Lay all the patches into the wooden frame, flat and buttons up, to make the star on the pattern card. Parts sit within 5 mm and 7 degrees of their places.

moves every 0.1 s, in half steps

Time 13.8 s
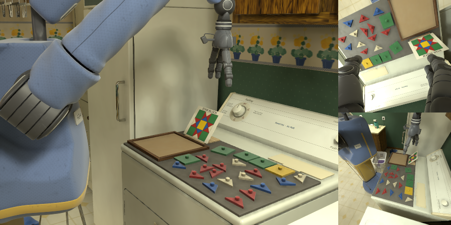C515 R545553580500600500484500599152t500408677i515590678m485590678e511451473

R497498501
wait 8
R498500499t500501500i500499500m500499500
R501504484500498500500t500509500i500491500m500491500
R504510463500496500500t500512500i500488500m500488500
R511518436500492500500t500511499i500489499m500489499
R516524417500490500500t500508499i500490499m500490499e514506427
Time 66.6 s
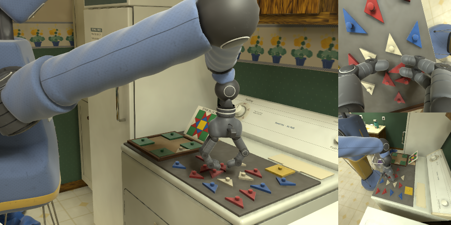C515 R542619517500600500400500491024t500476658i515523660m485522660e520497417

R519514464
R508508484
hold
hold
hold
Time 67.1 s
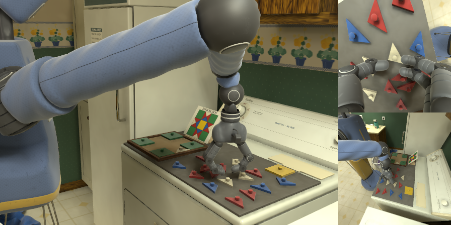C515 R544621513500600500400500491024t500476658i515523660m485522660e519499413

hold
R497512503t500504500i500496500m500496500
R497528503500502500500m500495500
R499532504t500504500i500495500
R499524504t500503500i500495500m500495500
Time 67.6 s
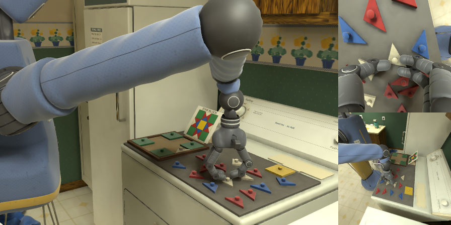C515 R544626513500600500400500492016t500480658i515519660m485518660e521502414

R497512501t500503500i500495500m500495500
Rt500503500i500495500m500495500
Rt500503500i500495500m500495500
Rt500504500i500495500m500495500
Rt500499500i500501500m500495500
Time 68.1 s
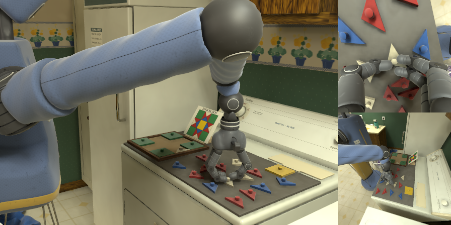C515 R544628513500600500400500492006t500484659i515513660m485511660e521503414

Rt500500499i500499499m500501500
Rt500502498i500497498m500500499
R497496501i500497499
R497490501t500503499i500497499
R497480501m500499500e494488498
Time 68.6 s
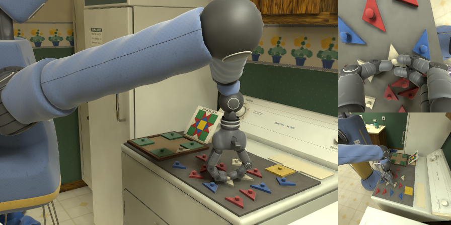C515 R544627513500600500400500492005t500484658i515513660m485509659e521503414

R497468501i500497499
R494458504
R482460517i500496499
R468466533500502500500
R448476554498504499500
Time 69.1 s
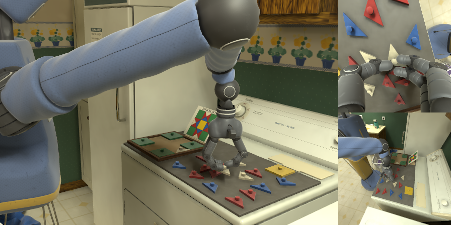C515 R540618518501600500400501493004t500484658i515513660m485509659e519498416

R433482568498504499500e512482557
R422488579500504500500e513484568
R419494582500504500500e515490573
R419498584501504503500e516496577
R419498582501504503500e513494580
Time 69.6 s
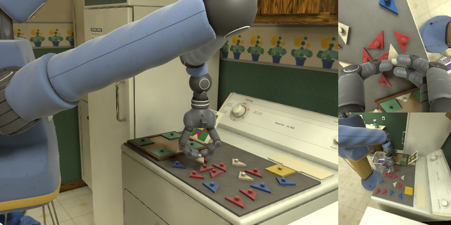C515 R521616539501600499400501496004t500484658i515513660m485509659e523493435

R419498582502506501500
R419498582500506500500
R419498584
R419498584501504503500e502498594
R419498582502506501500
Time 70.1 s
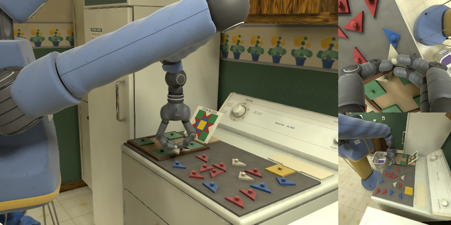C515 R500617561501600499400501501004t500484658i515513660m485509659e525491461

R419496582
R417498584502504501500
R419498582501504503500e488504597
R426506576499504502500e485506594
R435512567500504500500e486512584
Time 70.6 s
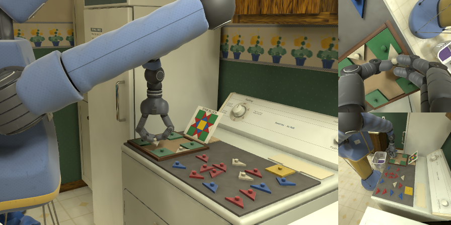C515 R482617580500600499400501505004t500484658i515513660m485509659e522491488

R451514551e494520561
R468510533502502501500e498514537
R484506516
hold
hold
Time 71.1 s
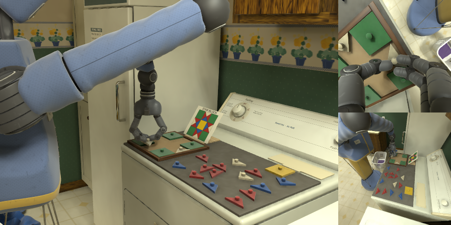C515 R475620588500600499400500506004t500484658i515513660m485509659e520493498

hold
R497508501
R497518503
R497522503500502500500t500502500i500496498m500499500
R497518501
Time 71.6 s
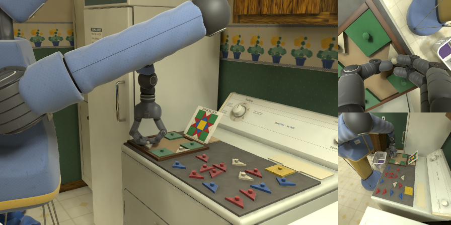C515 R475624588500600499400500507004t500484659i515513660m485508659e521495499

R497514501
R496508501
R494504500
R494502500
R494502500
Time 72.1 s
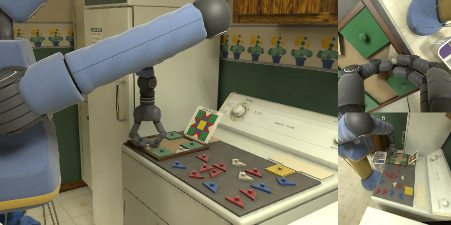C515 R474626588500600500400500507004t500484659i515513660m485508659e521497500

hold
hold
hold
R496500501t500501499i500498499
Rt500499500i500499500
Rt500498500i500502500m500502500
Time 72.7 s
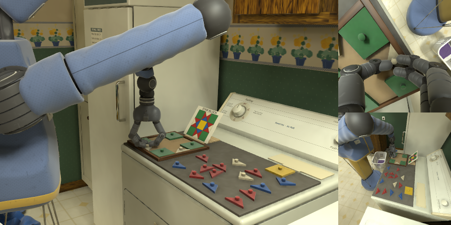C515 R474626587500600500400500507005t500483659i515513661m485508659e522497500

R498500499t500497500i500503500m500503500
Rt500496500i500505500m500505500
R497498501t500492500i500508500m500511500
R497492501t500491500i500510500m500511501
R497482501t500492500i500507500m500509501
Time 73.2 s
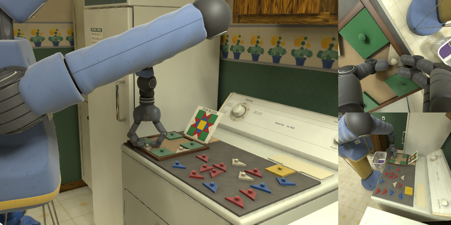C515 R474625587500600500400500507024t500474659i515522660m485519660e522497500

R497470501t500499500i500502500
R500464500t500502500
R513468487t500503500e497478472
R532474475t500502500
R552480459
